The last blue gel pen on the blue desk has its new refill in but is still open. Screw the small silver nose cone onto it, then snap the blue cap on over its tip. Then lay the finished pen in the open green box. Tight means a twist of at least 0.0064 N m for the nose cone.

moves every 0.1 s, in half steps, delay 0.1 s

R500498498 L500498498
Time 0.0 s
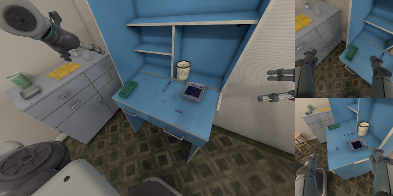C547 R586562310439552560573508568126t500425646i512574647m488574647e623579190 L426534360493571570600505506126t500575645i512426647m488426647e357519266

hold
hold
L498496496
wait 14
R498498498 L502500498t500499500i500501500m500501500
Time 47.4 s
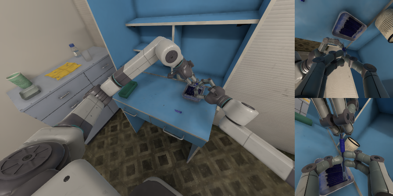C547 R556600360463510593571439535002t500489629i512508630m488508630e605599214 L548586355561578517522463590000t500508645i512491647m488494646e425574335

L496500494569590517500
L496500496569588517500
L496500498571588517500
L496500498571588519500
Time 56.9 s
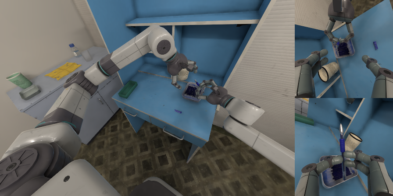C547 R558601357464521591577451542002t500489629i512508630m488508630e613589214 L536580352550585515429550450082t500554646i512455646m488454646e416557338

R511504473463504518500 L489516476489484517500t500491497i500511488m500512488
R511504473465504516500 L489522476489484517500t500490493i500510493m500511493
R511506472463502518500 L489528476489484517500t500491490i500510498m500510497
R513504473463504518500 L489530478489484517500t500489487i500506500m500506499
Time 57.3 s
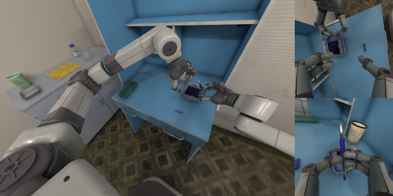C547 R561604351463541584583474549002t500489629i512508630m488508630e621568215 L533585347538592512431537438055t500543643i512471631m488471632e420557339

R511502475465504516500 L489532478491486516500t500489491i500505500m500505500
R507504476467502515500e491378528 L491534480493486514500t500491495m500503500
R509504478469504513500e483390529 L491536482493486514500t500494499e518504503
R511504479469506513500e483428523 L489538482493488514500t500495500
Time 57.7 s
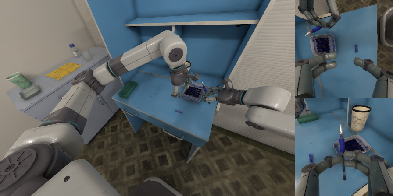C547 R563605346458556572586498551002t500489629i512508630m488508630e622544218 L531592342526596509435524428034t500529630i512478631m488478631e424558339

R507504478469504513500 L491536482493488512500t500495500
R505504474467502515500 L493540480493486514500t500494498i500502499m500502499
R505506474465502518500 L493546482495486514500t500498500i500501500m500501500
R509506476467504517500 L493548486495486514500t500499499i500502499m500502499
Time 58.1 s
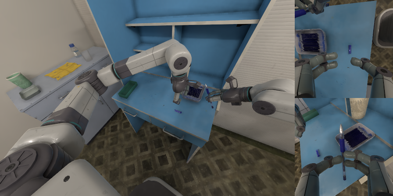C547 R566607341454567559587519546002t500489629i512508630m488508630e621535219 L528601339515599505441513421027t500523630i512479631m488479631e427559339

R507504478471504513500 L493550488495488512500t500501500i500499500m500499500
R505502482476502511500 L496550490496490510500i500499500m500499500
R503502488482502509500 L498550494496492508500
R502500492488502505500 L500546498498494506500
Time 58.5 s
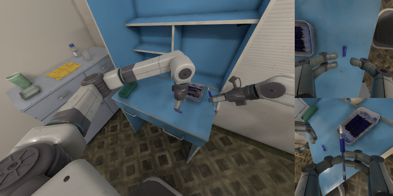C548 R569615337447573543584537540002t500489629i512508630m488508630e626545221 L529619335505600502449504414026t500522629i512479630m488479630e432569336

L500540498498496506500
L498532498498496504500
R500496498 L500522498500496502500
L500512498
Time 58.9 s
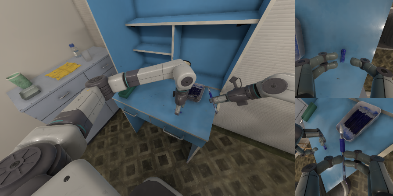C548 R570616336446574540583541537002t500489629i512508630m488508630e625546222 L529629335500600500453500412026t500523629i512479630m488479630e434573335

hold
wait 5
R498498498
R496498498
hold
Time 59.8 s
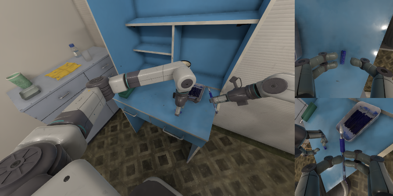C548 R570616336446574540583541537002t500489629i512508630m488508630e625546222 L529631335500600500454500411026t500523629i512479630m488479630e435573335

R498496498
hold
hold
L498500500500504500500
L494504502500508500500
